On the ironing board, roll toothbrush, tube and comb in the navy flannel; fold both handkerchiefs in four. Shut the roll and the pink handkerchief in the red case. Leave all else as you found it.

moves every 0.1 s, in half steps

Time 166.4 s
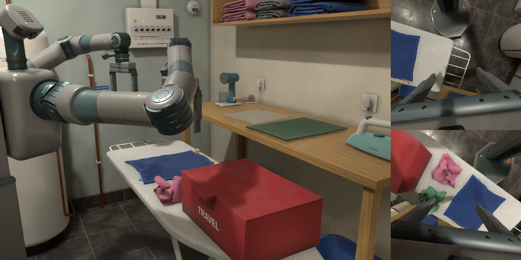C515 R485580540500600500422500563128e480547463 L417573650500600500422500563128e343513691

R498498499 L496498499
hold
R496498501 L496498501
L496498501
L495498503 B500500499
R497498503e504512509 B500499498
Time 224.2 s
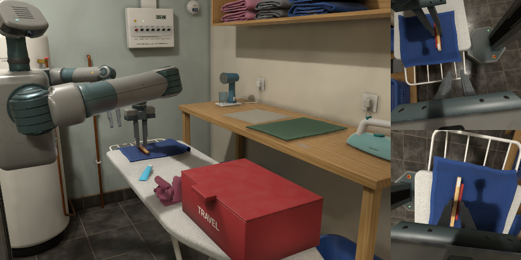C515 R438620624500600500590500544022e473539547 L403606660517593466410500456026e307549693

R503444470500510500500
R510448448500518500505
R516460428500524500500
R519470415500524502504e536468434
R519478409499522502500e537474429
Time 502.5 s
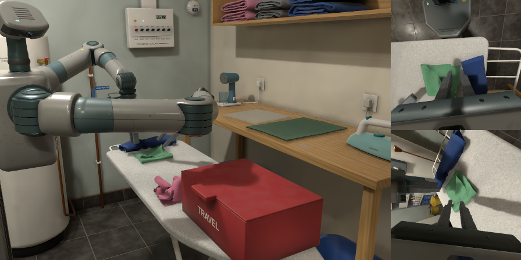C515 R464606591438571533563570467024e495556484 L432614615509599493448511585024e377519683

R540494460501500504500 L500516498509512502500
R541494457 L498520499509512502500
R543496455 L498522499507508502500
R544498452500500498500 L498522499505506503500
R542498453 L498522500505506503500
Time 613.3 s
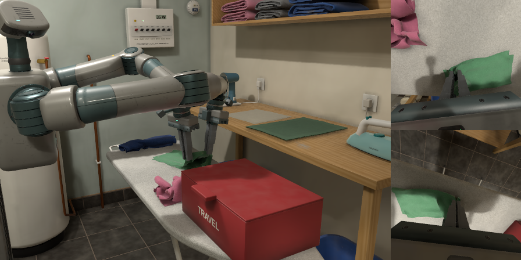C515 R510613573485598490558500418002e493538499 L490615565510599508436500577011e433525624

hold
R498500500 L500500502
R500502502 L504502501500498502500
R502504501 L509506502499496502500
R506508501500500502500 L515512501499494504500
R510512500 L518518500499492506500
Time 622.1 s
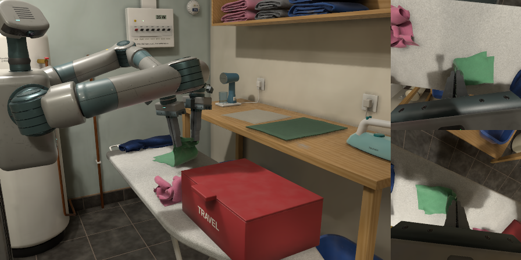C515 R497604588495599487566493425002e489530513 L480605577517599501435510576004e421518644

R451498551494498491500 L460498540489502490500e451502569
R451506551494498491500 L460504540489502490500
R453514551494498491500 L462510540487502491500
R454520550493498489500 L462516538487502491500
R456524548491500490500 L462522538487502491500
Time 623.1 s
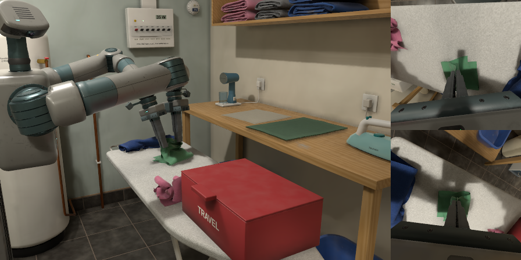C515 R480612608509597476565477428002e476532540 L466613593531594484441532574004e400528671

R470546530494498491500 L473542525487502489500
R475544525496498493500 L478540520490502492500e459546537
R481536517 L483534514e471532525
R488528509500500498497 L488526509497500497500e483522514
R493516504
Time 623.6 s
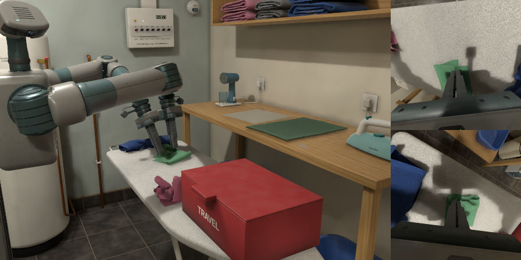C515 R475620613513595473565471430002e472537548 L461621597536591478444540573004e392536679

hold
R498502500500500500504 L498500500500500498500
R500498498
L500498498
hold
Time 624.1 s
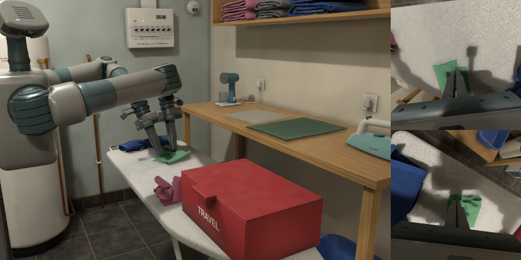C515 R475621614513595473565471430002e471538549 L461622598537590478444541572004e391537680

hold
L499498496
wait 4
R501498494 L501498494
hold
hold
hold
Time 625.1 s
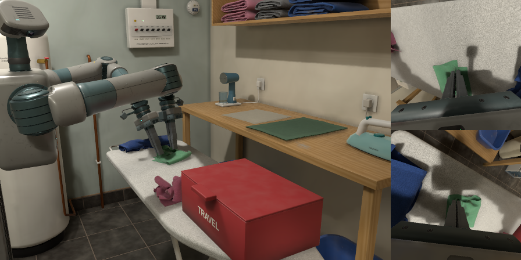C515 R475621613513595473565471430002e471537548 L461622597537590478444541572004e391537679

hold
R500500498500500500510 L498498499500500500510
L500498498500500500508
hold
R497498497500500500497 L499498496
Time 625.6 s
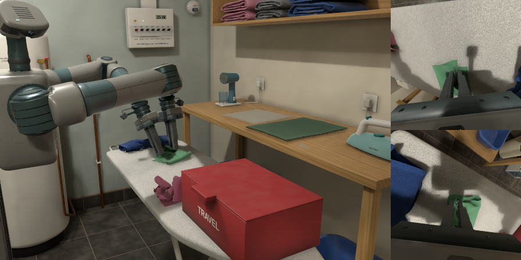C515 R475621613513595473565471430012e471538548 L461622597537590478444541572012e391537679

hold
hold
R500496498500500500503
R498496499502500501500 L498498500505500503500
R496496501505500503506 L496496501508498508508
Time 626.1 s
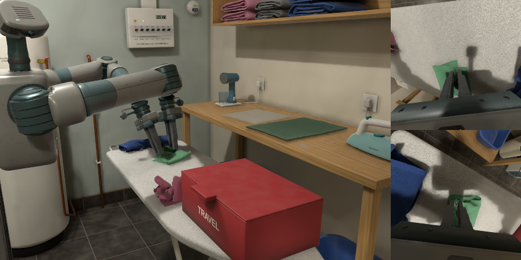C515 R475621613513595473565471430018e471538548 L461622597536591478444540573014e391537679

R494496501508500506500 L497494503511498510500
R494496501508500506506 L495494505513498511509
R493496504508502508500 L491496506513498511500
R491494506508502508509 L488496509513498513511
R491494506508502508500 L486494510513498511500
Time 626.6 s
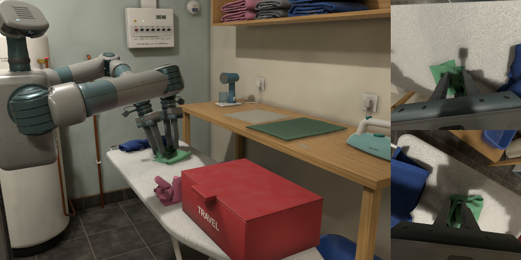C515 R474621614508597478566478428033e473538546 L460621599529595486440529575040e395532676

R491492506510500508503 L486492510513498511505
R491488506510500508500 L490488509513498509500
R493484504510500506500 L493484506511498510500
R496480501507500504500 L495480503510498508500
R498478499505502505500 L496478501
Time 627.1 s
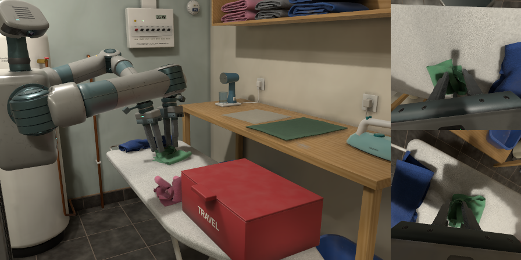C515 R472619616504599483566485427036e475537543 L458619601523597493438520575045e398528672

R498476499 L496476501505498505500
R498474499503500503500 L498474499
R498474499503500503500 L498474499503500503500
R498474499503500503500 L498474499503500503500
R498474499503500503500 L498476499e500478492
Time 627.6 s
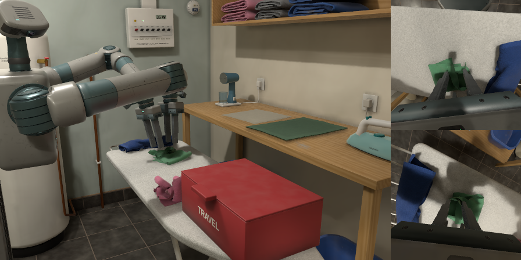C515 R472614616501599486566489426036e476535541 L458614601521598496437516576045e399524671

R500474498 L498474499504500501500e502476489
R499474496502500501500 L498474499504500501500
R499476496502500501500 L498476499
R499482496 L498482499502498501500
R500488498502500501500
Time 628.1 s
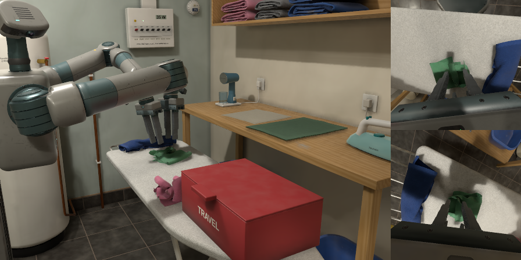C515 R472609616500599487567491426036e476533540 L458610601520598498436514576045e399520670

R498494499
hold
hold
hold
R502498493 L501498496500500500497
R507498488500502502493 L504498493500500500490
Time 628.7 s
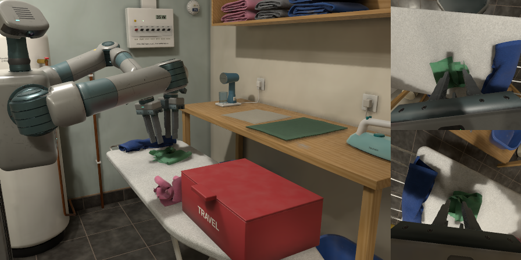C515 R472609616499599488567491426036e477533540 L458610601520598499436514575042e399519669

R514500480501502504500 L509500487
R516500473500502508489 L512500483500502502489
R521502466500500510500 L515504478
R526502461501502512491 L517506477499502502489
R527504457501502514500 L519508477
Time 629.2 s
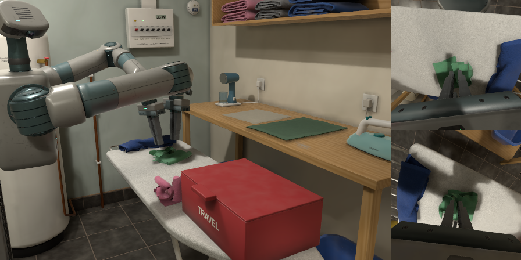C515 R476610611493599488566495425012e480534535 L461611598518598498436513576013e402520667

R526506455501502514496 L519510477498500500495
R522510456501502514500 L517512477
R522514454501502514500 L516514480
R518520457501502514500 L514518482499500502500
R515526459501502514493 L513522485499500502493
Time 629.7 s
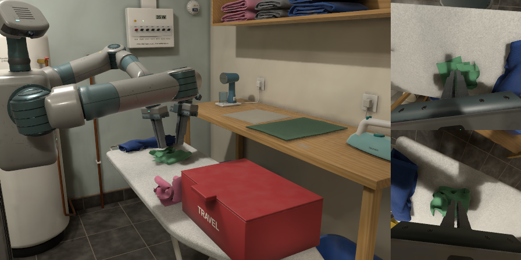C515 R481613602484598489565503424000e485538525 L464614594518598497436514576000e406522664

R512534464501502512500 L509526487
R508538471501502512500 L504528491
R504540481 L501530494
R499538488499500504500e502526500 L499528496
R498532492e499514504 L500524498500500500500
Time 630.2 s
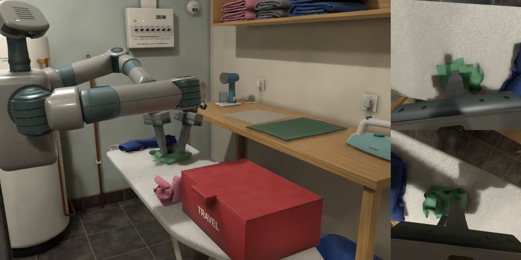C515 R482620598477597490564507424000e488544521 L465619593517598497436514576000e409526663

R499524494e499510502 L500516498
L498510499
hold
hold
hold
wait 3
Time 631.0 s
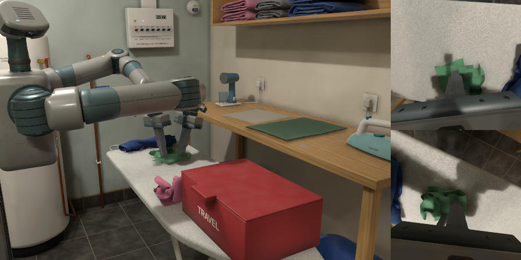C515 R482623597477597489564507424000e488545521 L465621593517599497436514576000e410528663

hold
L498498500
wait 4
R498500499
hold
hold
R498500499
R498502499
hold
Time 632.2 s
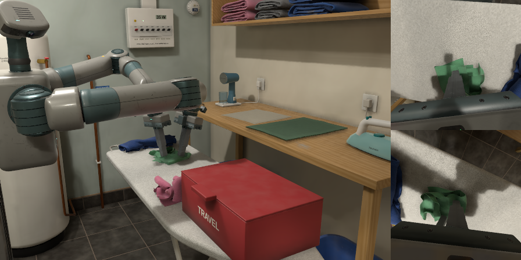C515 R482623597477597489564507424000e488545521 L465621593517599497436514576000e409528663

hold
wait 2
R498500499 L499500496
L501504496
L502510493
L502514493e509506494
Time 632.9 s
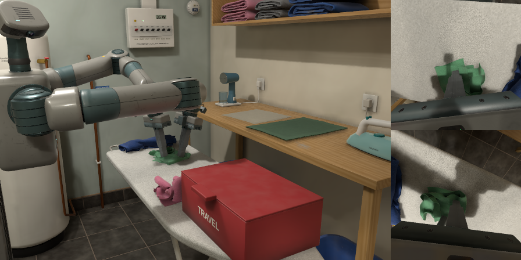C515 R482624597477597489564507424000e488546521 L466622593517599497436514576000e410529662

L496510501
R497500497 L488506511
L482500519
L478500522498498500500
L477498522
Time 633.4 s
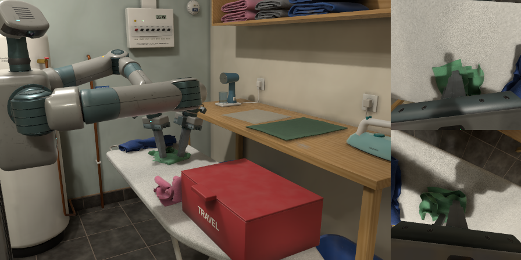C515 R482624597477597489564507424000e488546521 L464624595517598496436514576000e408529664

R500500498 L477498522
L477498522500500500500
L477498522
R498500499 L475498523
L477498522
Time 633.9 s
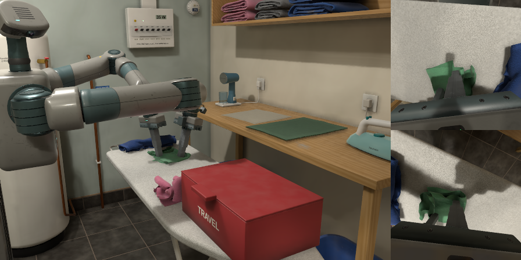C515 R482624597477597489564507424000e488546521 L460624599517598496436514575000e403529669

L477496522
L476494520
L478488518
R500500498 L480482513
L485474506
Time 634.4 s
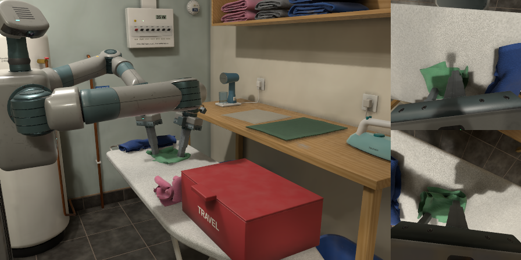C515 R482624597477597489564506424000e488546521 L455622604517598496436514575000e398528673

L488470503
L492468500e492478500
L493468498
L497470497
L497472497
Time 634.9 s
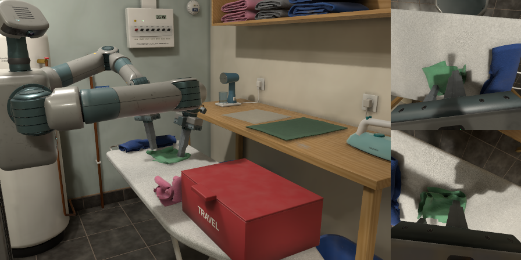C515 R482624597477597489564506424000e488546521 L454617604517598496436514575000e396524673

L497476497
R498500499 L498482499
L500488498
L500494498
hold
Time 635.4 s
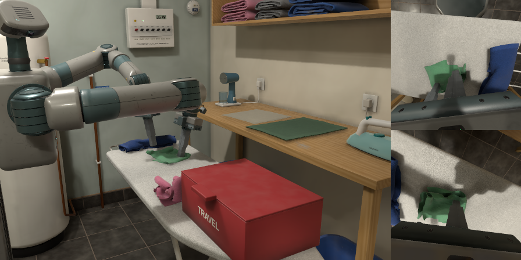C515 R482624597477597489564506424000e488546521 L454613604517599496436514575000e395522673

hold
L501498494502500500500
L502498491505502497500
L503500485509502494500
L504500481513502493500
L506502474519504491500
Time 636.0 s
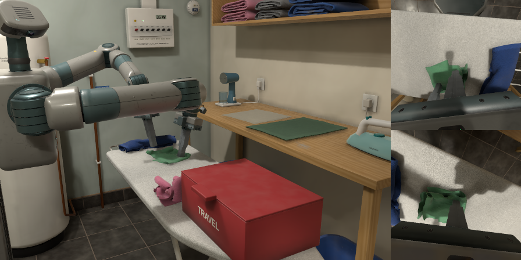C515 R482624597477597489564506424000e488546521 L454614603519598499436513576000e398521671

L508504471520504489500
L509506467524504488500
L507508468523504486500
L509510467523504486500e558484435
L507512470521504487500
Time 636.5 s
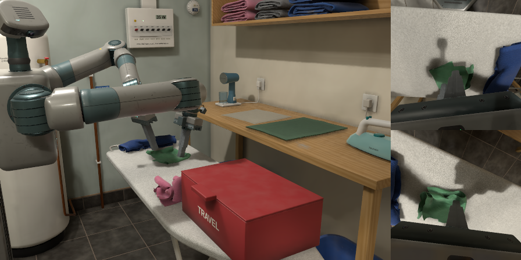C515 R482624597477597489564506424000e488546521 L456615596528595515440505580000e408518660

L509514469520506487500
L508516471518506488500
L506520474517506486500
L505524478517506486500
L502526483
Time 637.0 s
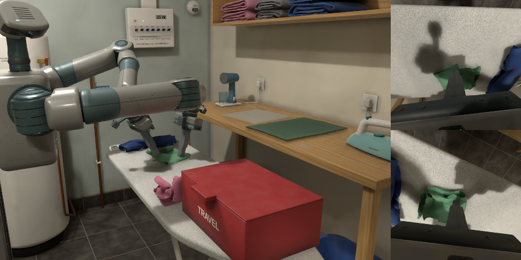C515 R482624597477597489564506424000e488546521 L458619592536590524443501582000e418518648

L500526490
L499520494503502497500
R498500499 L498516499
L498510499
hold
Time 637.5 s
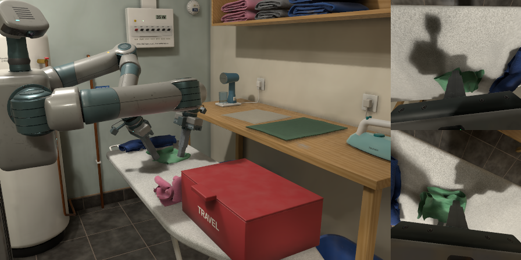C515 R482624597477597489564507424000e488546521 L458623590539588527444500583000e421522645

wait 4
L500500500
L500502500
hold
L500502500
L500502500
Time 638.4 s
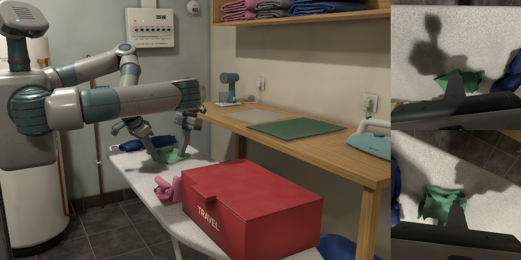C515 R482624597477597489564507424000e488546521 L458624591539588527444500583000e422522645

L500502500
L500502500
L500502500
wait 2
L499502502
L498502507
L494502510
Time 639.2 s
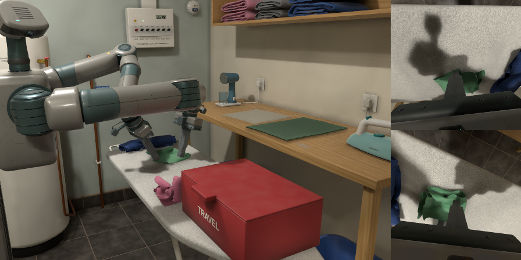C515 R482624597477597489564507424000e488546521 L458624591539588526444500583000e422523645

L493502512
L491500513
L491502513
L491502513
L491502513
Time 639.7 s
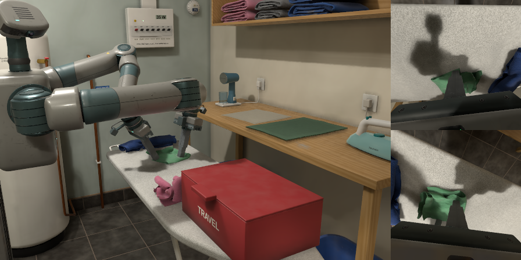C515 R482624597477597489564507424000e488546521 L457624593539588526444500583000e420523648

L491502514
L489502515
L491500513
hold
hold
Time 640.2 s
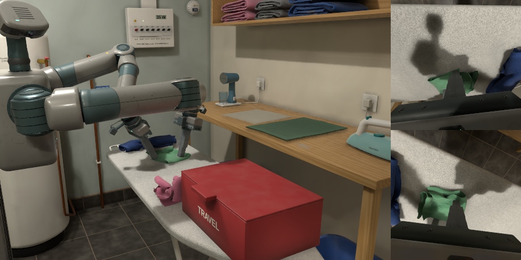C515 R482624597477597489564507424000e488546521 L456624595539588526444500583000e419523650

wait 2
L497502503
L493502506
L492502510
L491502513
L491502513
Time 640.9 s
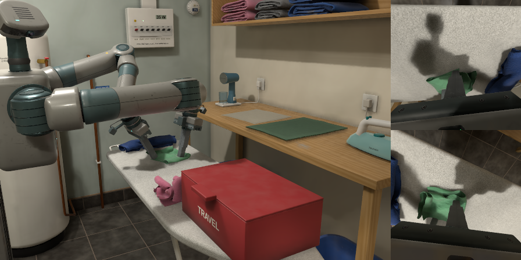C515 R482624597477597489564507424000e488546521 L455624596539588526444500583000e418523651

L491502513
L491502513
L491502513
L489502515
L489502515
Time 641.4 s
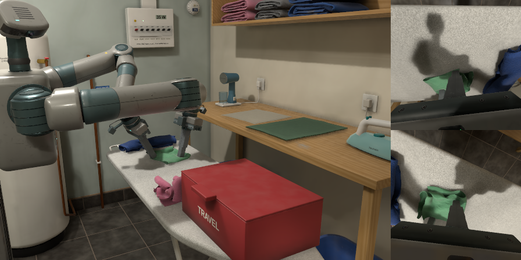C515 R482624597477597489564507424000e488546521 L454624599539588526444500583000e416523653

L491502513
hold
hold
hold
hold
R500492500 L494496499500498502500
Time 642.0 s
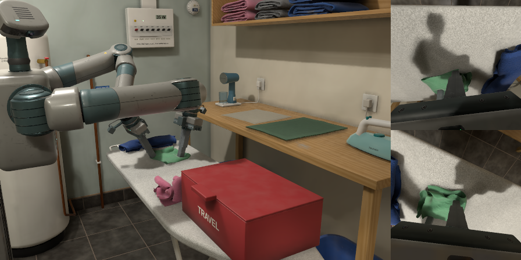C515 R482624597477597489564507424000e488546521 L453624600539588526444500583000e415523655

R502480500 L492488500
R502464500502500500500 L489474497495498503500
R503450495504498499510 L486458493489496505510
R505436485507500496509 L477446497479496507507
R508430473509500496500 L470436503469494509500
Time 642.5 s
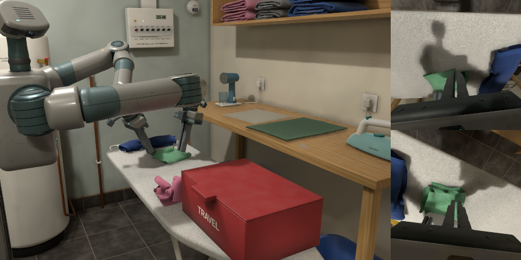C515 R483618597478597491565507424008e488542519 L451619600536590523442503582006e411519658

R513430460511500495505 L464432511464494511503
R517438451511500495509 L459432516460492512508
R517452444511500495500 L458436520462488511500e380486584
R517466440509500494503 L458440520464484511504
R516476437507500494500 L460442522467478510500
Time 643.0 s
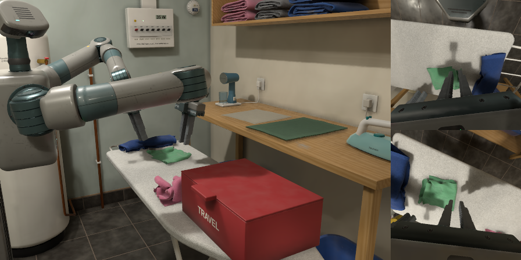C515 R486607588482598498565511425020e492535504 L443607603529596501436518575016e389515674

R515484433504500493504 L459446524470474511503
R511488427504500493500 L459450528472470511500
R510490422504500493503 L458454531472470511504
R507490416502500493500 L458456533474470510500
R506492414502500493500 L458458533474470510500
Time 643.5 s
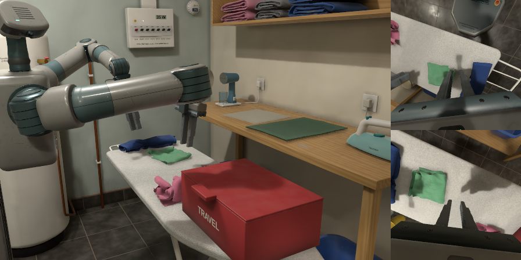C515 R489604572487599502565510425027e494533488 L435596610523596485421527555023e370516684

R503494419502500493500 L460466532476472510500e416512528
R503496425503500495503 L466472529480476509503e428518526
R502498440 L475480523483480506500e445514517
R501498454501500498500 L481486515489486505500
R499498471 L488492509
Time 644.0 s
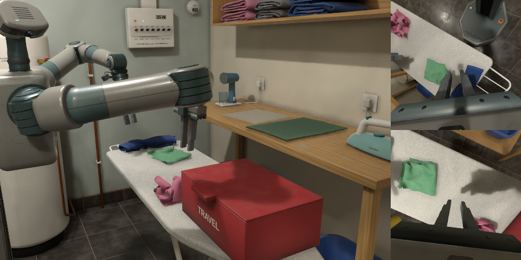C515 R489604560490599504566509425030e493533473 L430592615521595477413529540026e355519690

hold
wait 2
L498498499
hold
L499498496500498500500
R502492491502498500500 L503498489499496502500
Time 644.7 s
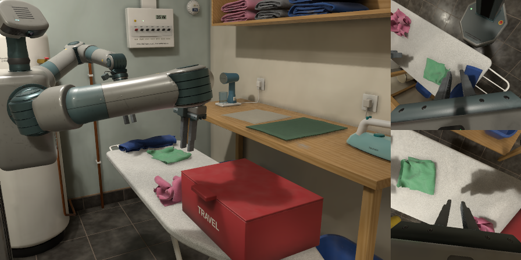C515 R489604559491599503566509425030e493533471 L429591616521595476412529538026e354519690

R504486481504494501500 L511500477497492503500
R508474465508488500500 L523500459493488504500
R513462450513484501500 L533502443491482504500
R515450435519478502500e482496410 L546502425487476507500e583482470
R519444424521474501500 L554504415486472510500e596480463
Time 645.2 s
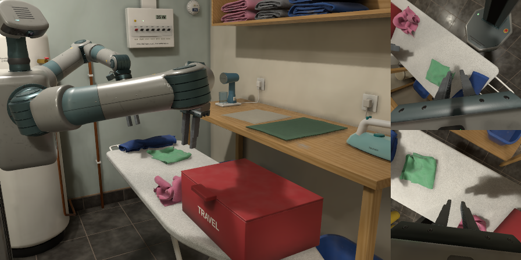C515 R492597551490599510573514433030e492532461 L435592606520594473407527526026e363517687

R518440420523470501500 L558508408484468510500e602480455
R517438418523470501500 L559510403484466510500
R514438421523468503500 L559512403484466510500
R512442423523468503500 L560514405483466508500
R511444425525468502500 L562514407483466508500
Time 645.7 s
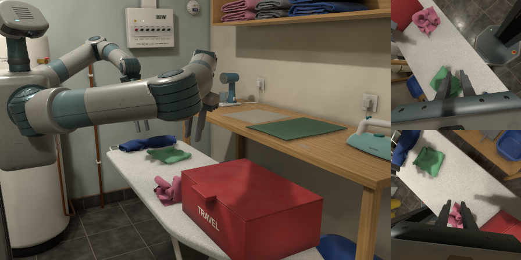C515 R495586535485596523585525453030e485533440 L447594588519593468402521502026e383514678

R509446428527468500500 L562516407483466508500e591500443
R506448433530470497500 L559516410484468510500e588502440
R503450437532470496500 L559518412486472510500e586504438
R501452442534470494500 L558522416488476509500e584510437
R499452445535470494500 L558524418490476509500
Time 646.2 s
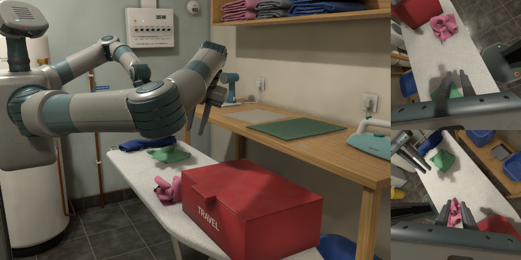C515 R497577523481591538592530475030e476538422 L458598571520591463403514482026e400513665

R497454445535470494500 L557528420490476509500
R496456448535470494500 L555528423489476507500
R496458450535470494500 L554532423487476507500
R495458452535470494500 L552534426487476507500
R495460454536470495500 L549536429488478509500e561530436
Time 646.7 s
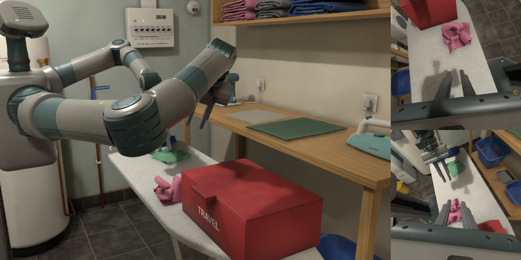C515 R496568511474579556596528504030e467542410 L470605554520589460407505464026e414518653

R495460454536470495500 L545540430490478509500e557530437
R496460456537474493500 L541544432491484506500e554532435
R496462458537476493500 L536548436495488503500e551536438
R495466464535478494500 L530550444
R497470470532482494500 L524548453
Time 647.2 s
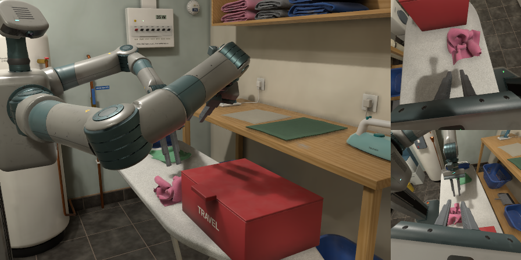C515 R496561503466564569594520527030e460546403 L478614542520588458410499455026e425524641

R495478479525486494500 L518542465
R496482484519490495500 L513532476
L505518486
L501508494
hold
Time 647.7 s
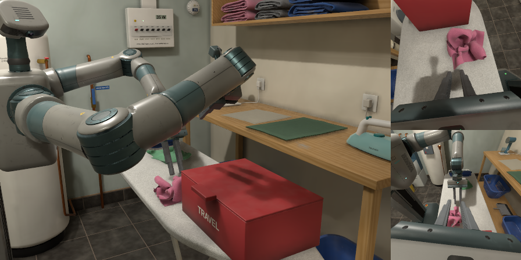C515 R496559500464558573593514534030e458547400 L481620537521588458411499455026e429528635

R496496501502500500500
hold
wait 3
R497498503 L497498503
R495498505
hold
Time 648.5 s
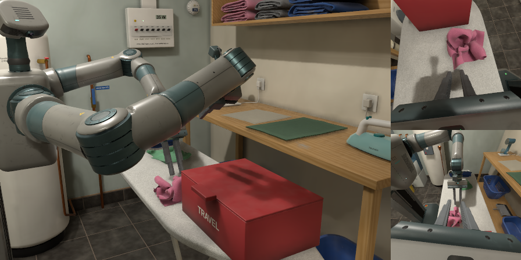C515 R496558500464557574593514534030e457547400 L481620537521588458411500455026e429528635

hold
L496498501
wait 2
L498500500
L498504499
L499508496
